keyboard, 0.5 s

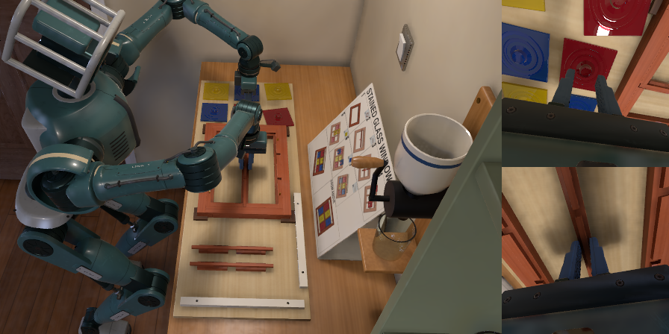R 27 1077 978, 0 100 0, -100 0 1, 15. L 31 1052 1235, 0 100 0, -1 0 -100, 32. Base. Camera 1118, 3 74 67, 100 -4 0

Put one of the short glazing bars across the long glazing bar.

R> r36 s13 q6
